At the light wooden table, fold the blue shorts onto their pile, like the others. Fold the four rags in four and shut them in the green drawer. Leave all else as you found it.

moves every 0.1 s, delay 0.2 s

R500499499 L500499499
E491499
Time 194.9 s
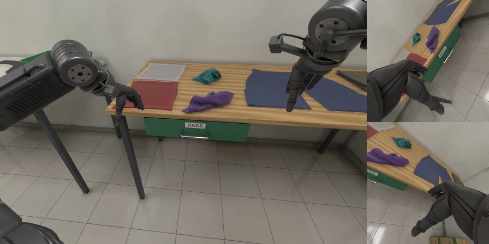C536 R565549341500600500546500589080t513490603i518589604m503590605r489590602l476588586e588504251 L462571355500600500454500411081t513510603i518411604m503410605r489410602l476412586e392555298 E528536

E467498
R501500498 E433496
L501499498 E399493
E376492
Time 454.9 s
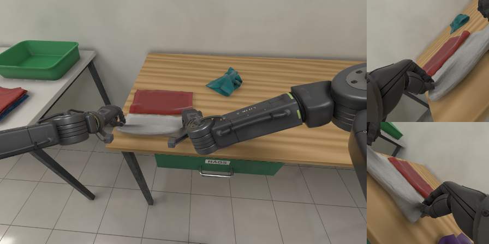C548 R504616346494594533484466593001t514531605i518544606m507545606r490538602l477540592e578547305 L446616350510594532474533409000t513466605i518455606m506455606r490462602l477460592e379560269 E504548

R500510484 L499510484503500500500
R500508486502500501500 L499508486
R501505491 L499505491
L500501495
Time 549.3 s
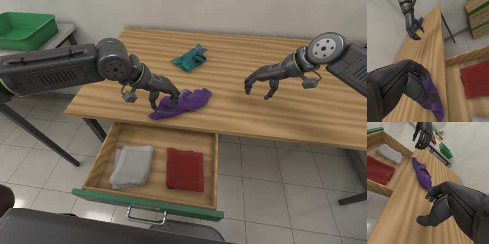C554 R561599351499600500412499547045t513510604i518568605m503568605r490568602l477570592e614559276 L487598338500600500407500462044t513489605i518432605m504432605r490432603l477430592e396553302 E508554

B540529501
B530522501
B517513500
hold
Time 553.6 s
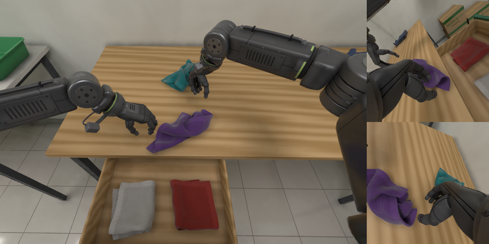C552 R514602361520594471447535577037t513514604i518565605m503565605r490565602l477567592e577549309 L470610324500600500401500487028t512481604i518441605m504440605r490439603l477438592e387558281 E500552

R468519495490513495500e450495508 L500518494500504500500
R476522494491512495500e457500505 L501519495
R484524493492510496500e467507503 L501520496
R493526494495507497500 L502521496
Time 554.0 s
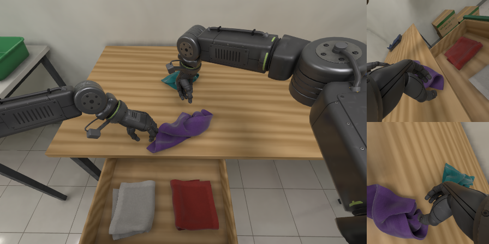C552 R502608359520587456463549579037t513514604i518565605m503565605r490565602l477567592e560546312 L471616323500600500400500494028t512481604i518441605m504440605r490439603l477438592e387561281 E500552

R499527494 L502520497
R502527495 L502518497
R503525495 L501515498
R502517497 L501509498
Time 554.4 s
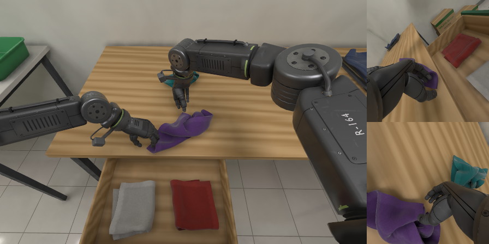C552 R500618357520585450469553579037t513514604i518565605m503565605r490565602l477567592e556550313 L471624322500600500400500494028t512481604i518441605m504440605r490439603l477438592e388564281 E500552

L501504498
hold
hold
hold
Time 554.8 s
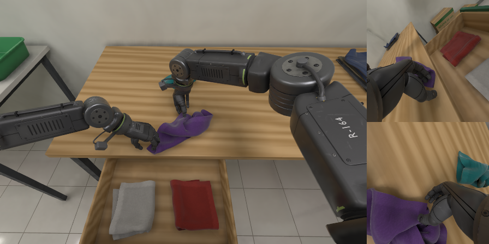C552 R500622357520585451469553579037t513514604i518565605m503565605r490565602l477567592e556553313 L471627321500600500400500494028t512481604i518441605m504440605r490439603l477438592e388565281 E500552

hold
hold
R502499499
R503499499 L502499499
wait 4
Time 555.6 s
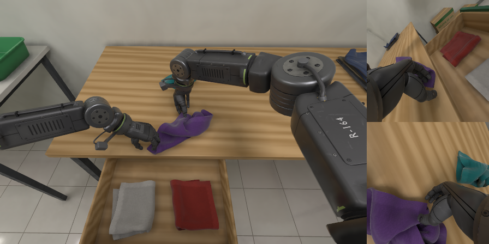C552 R501622357520585451469553579037t513514604i518565605m503565605r490565602l477567592e556553313 L471626321500600500400500494028t512481604i518441605m504440605r490439603l477438592e388565282 E500552

L501500499
L501501499
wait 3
L501500499
L501501499
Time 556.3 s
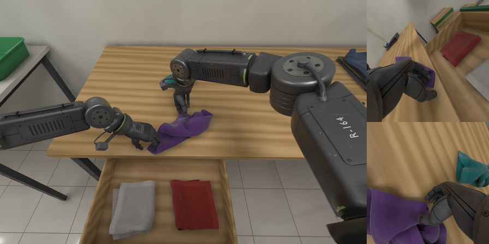C552 R501622357520585451469553579037t513514604i518565605m503565605r490565602l477567592e556553313 L471627321500600500400500494028t512481604i518441605m504440605r490439603l477438592e388565282 E500552

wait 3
R501499498t500504500i500495500m500496500r500495500l500496500 Lt500495500i500504500m500505500r500506500l500504500
R501499497
R501499497t500504500i500495500m500496500r500495500l500496500 Li500504500m500505500r500506499l500505500
R501500497t500503500i500496500m500496500r500495500l500496500 Lt500496500i500504500m500505500r500506499l500505500
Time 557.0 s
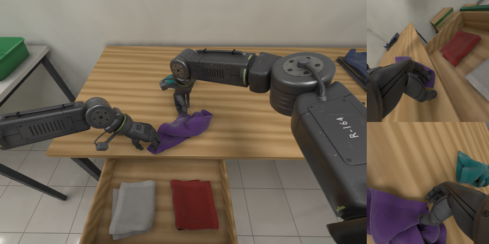C552 R501622356520585451469553579034t513516604i518562605m503563605r490563602l477565592e556553313 L471627321500600500400500494024t512479604i518443605m504443605r490442603l477440592e389565282 E500552

Rt500503500i500496500m500496500r500495500l500496500 Lt500497500i500504500m500505500r500506500l500506500
Rt500503500i500496500m500496500r500495500l500496500 Lt500497500i500504500m500505500l500506500
Rt500503500i500495500m500496500r500495500l500495500 Lt500496500i500504500m500505500r500505500l500506500
Rt500503500i500496500m500496500r500495500l500495500 Lt500496500i500504500m500505500r500505500l500506500
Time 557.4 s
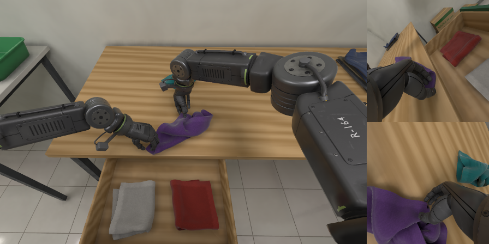C552 R501622356520585451469553579025t513520604i518557605m503558605r490557602l477560592e557553313 L471627321500600500400500494014t512474604i518448605m504448605r490450602l477447592e388565282 E500552

Rt500503500i500495500m500496500r500495500l500495500 Lt500496500i500504500m500506500r500505500l500506500
Rt500504500i500495500m500496500r500495500l500494500 Lt500496500i500504500m500506500r500505500l500506500
Rt500504500i500495500m500496500r500495500l500494500 Lt500495500i500504500m500506499r500506500l501506500
Rt500504500i500495500m500496500r500495500l500494500 Lt500495500i500504500m500506499r500506500l501505499
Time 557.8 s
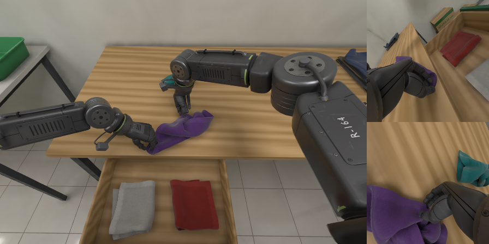C552 R501622356520585451469553579017t513523604i518552605m503553605r490551602l477554592e557553313 L471627321500600500400500494004t513470604i518453605m504454606r490455602l476454592e388565282 E500552

Rt500504500i500495500m500496500r500495500l500494500 Lt500495500i500504500m500506500
Rt500504500i500494500m500495500r500495500l500494500 Lt500495500i500505500
Rt499504500i500494499m500495500r500495500l500494500 Lt500494500i500505499
Rt499505500i500494498m500495500r500495500l500494500 Lt500491499i500504499m500503499
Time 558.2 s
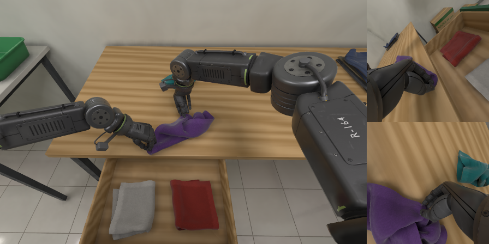C552 R501622356520585451469553579007t513527604i518546606m503548605r490545602l477546592e557553313 L471627321500600500400500494000t513466605i518457606m503460606r490462603l477460591e388565282 E500552

Rt500505500i500495498m500495500r500496500 Lt502477490i499511495m501507496
Rt500506500m500495500r500497500 Lt505462479i497520490m501511493
Rt500508499m500494499 Lt508457472i496524486m501512492
Rt500508499m500495499
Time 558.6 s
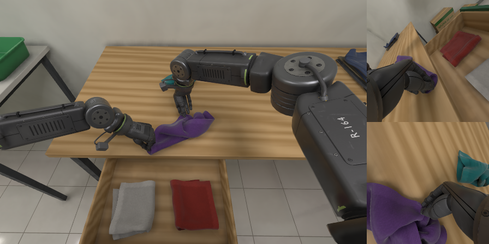C552 R501622356520585451469553579001t512529605i518542605m503543606r489539602l477540592e557553313 L471627322500600500400500494000t512461605i519458605m504462606r490462602l477460591e388565282 E500552

Rt500503499 Lt507463474
Rt501516494i499494498m501496498
Rt504531485i498485494m501492496 Lt507466476
Rt507542473i497478488m502489493
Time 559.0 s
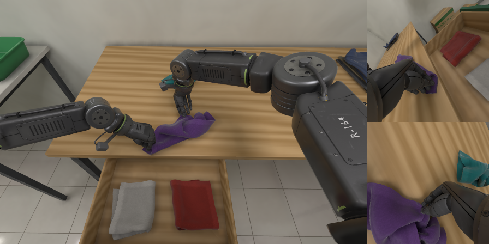C552 R501622356520585451469553579000t512530606i518542605m503539606r489538602l477540592e557553313 L471627321500600500400500494000t512455603i518459605m503462605r490462602l477460591e388565282 E500552

hold
Ri498477487
Rt507533477
Rt507530478
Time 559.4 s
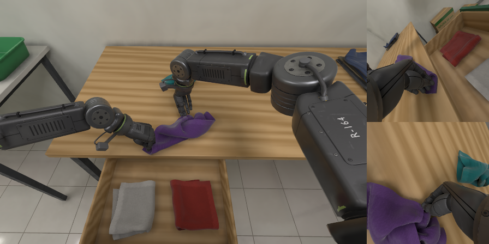C552 R501622356520585451469553579000t511542602i518540605m503538605r489538602l477540592e557553313 L471627321500600500400500494000t512454602i519459605m503462605r490462602l477460591e388565282 E500552

Rt507528479
Ri497481489
hold
Rt507525481
Rt507525481
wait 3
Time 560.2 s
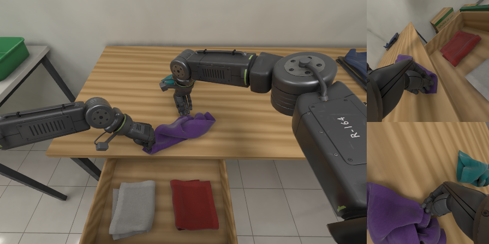C552 R501622356520585451469553579000t511549599i518539604m503536604r489538602l477540592e557553313 L471627321500600500400500494000t512454602i519459605m503462605r490462602l477460591e388565282 E500552

hold
Rt507524482
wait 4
R500499499t507522483i497483490m502492494l500501500 L500499499t507468477i496522487m501510493r500499500
R500498500t504510493i499492496m501500498r499506501l498506501 L500497499500500499500t505482489i498512494m500502497r499493501l498494502
R500498501t502486503i500509500m499513501r499516501l498516501 L500496499500500498500t502508500i499494500m499487500r499484501l498487502
R500498502t501471506i500521503m499523504r500520500l499521500 L500495499t501524502i500486500m499478502r500483500l500478500
R500498502t499469507i499522503m499523504r500514499l501518499 L500494499500500497500t502524503i500484501m500481501r500485499l501483499
R500498502t500472506i498516502m500515502r501508499l501508499 L499493499501500497500t501527504i500485501r501490499l501490499
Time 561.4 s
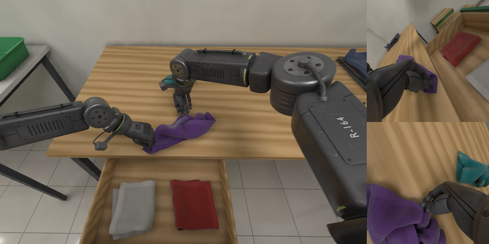C552 R501622356520585451469553579000t512546598i519543603m503544603r489551603l475553593e556553313 L471626321502600500400502494000t511455600i518455605m502455604r489449603l475448593e388565281 E500552

R500498502t500488501i498507499m501507500r501505500l501503499 L499493499501500497500i500492500m501494499l501496499
R500498502 L499494499
R500498502r500502500 L500495499500500498500
L500496499500500498500i500499500
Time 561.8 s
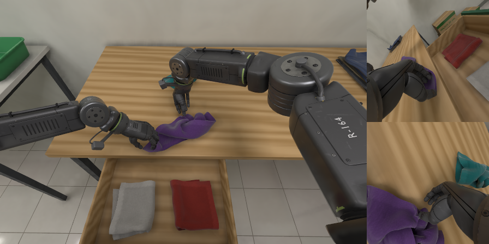C552 R500622358520585451469553579029t513519604i518560605m503560605r490560602l477562592e555553313 L470624321505600501400505494029t512481604i518440605m503440605r490439602l477437592e387565279 E500552

hold
hold
R501499499 L501499499
hold
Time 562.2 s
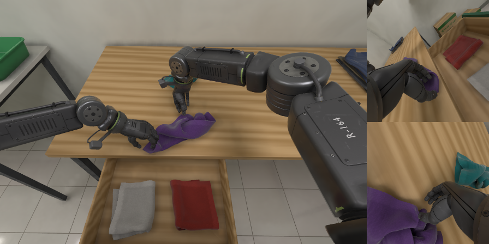C552 R500621358520585451469553579030t513518604i518561605m504561605r489561602l477562592e554553313 L470623321507600501400507494030t512482604i518440605m503439605r490439602l477437591e386565279 E500552

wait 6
L502501499
L502503500500500501500
L504505500
L505505500500500502500
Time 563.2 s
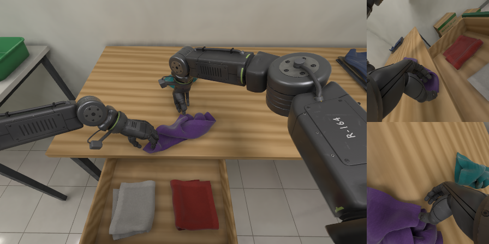C552 R500621358520585451469553579030t513518604i518561605m504561605r489561602l477562592e554553313 L471624322507600501400507494030t512482604i518440605m503439605r490439602l477437591e386565279 E500552

L506505500
L506503500
L507502500
L507501500e505499507
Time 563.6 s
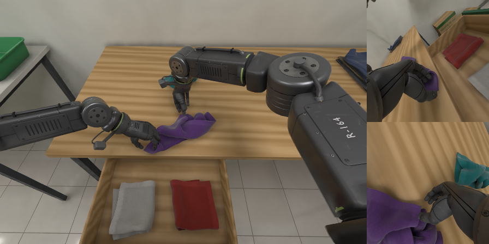C552 R500621358520585451469553579030t513518604i518561605m504561605r489561602l477562592e554553313 L472626322505600500400505494030t512482604i518440605m503439605r490439602l477437591e388566281 E500552

hold
hold
hold
L501499499
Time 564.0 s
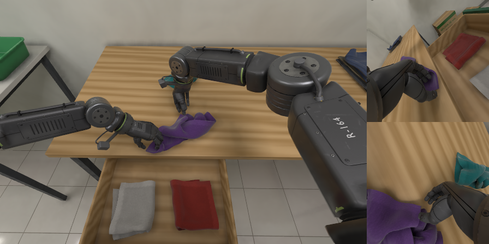C552 R500621358520585451469553579030t513518604i518561605m504561605r489561602l477562592e554553313 L474626322505600500400505494030t512482604i518440605m503439605r490439602l477437591e389565282 E500552

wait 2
L501500499500500498500
L501501498500500496500
L500501498500500495500
L500502497501500494500
L500502497501500494500
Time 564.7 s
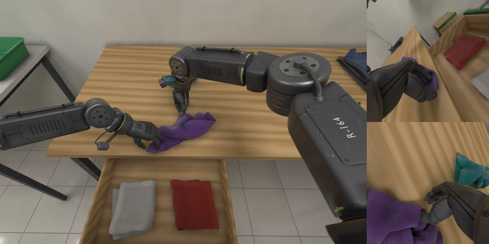C552 R500621358520585451469553579030t513518604i518561605m504561605r489561602l477562592e554553313 L474626322509600500401509494030t512482604i518440605m503439605r490439602l477437591e388566281 E500552

L501501498501500495500
L501500498500500497500
L501500499
hold
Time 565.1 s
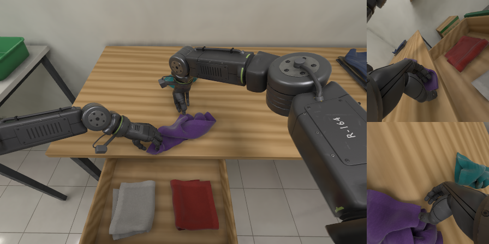C552 R500621358520585451469553579030t513518604i518561605m504561605r489561602l477562592e554553313 L474627322515599501401515494030t512482604i518440605m503439605r490439602l477437591e387568279 E500552

hold
hold
hold
hold
L501500498t501500500
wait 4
L501501499
hold
hold
Lt500496500i500505500m500504500r500505500l500506500
hold
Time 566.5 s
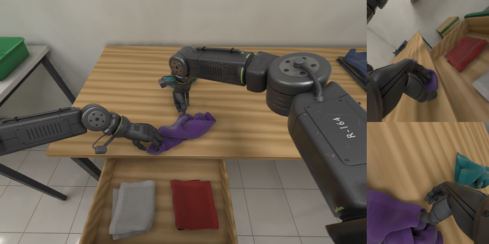C552 R500621358520585451469553579030t513518604i518561605m504561605r489561602l477562592e554553313 L474627321515599501401515494030t512482604i518440605m503439605r490439602l477437591e387568279 E500552

Li500505500m500504500r500505500
Lt500496500i500505500m500504500r500505500l500505500
Lt500496500i500505500m500504500r500505500l500505500
Lt500496500i500505500m500504500r500505500
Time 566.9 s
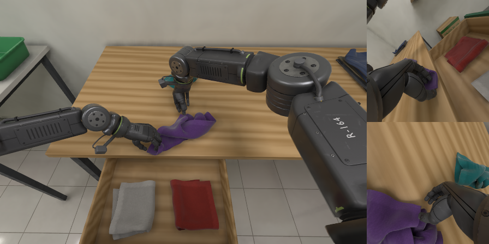C552 R500621358520585451469553579030t513518604i518561605m504561605r489561602l477562592e554553313 L474627321515599501401515494022t512479604i518445605m503444605r490445602l477443591e387568279 E500552

Lt500496500i500506500m500505500r500505500l500505500
Lt500496500i500506500m500505500r500505500l500504500
Lt500495500i500506500m500505500r500505500l500505500
Lt500495500i500507499m500505500r500505500l500505500
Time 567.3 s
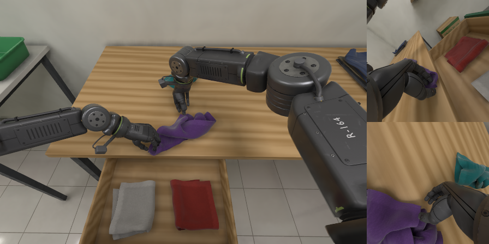C552 R500621358520585451469553579030t513518604i518561605m504561605r489561602l477562592e554553313 L474627321515599501401515494012t512475604i518452606m503449605r490451602l477450592e387568279 E500552

Lt500495500i500507499m500505500r500505500l500505500
Lt500494500i500507498m500505500r500505500l500505500
Lt501493500i499506498m500505500r500505500l500505500
Lt501492499m500505500r500505500l501505500
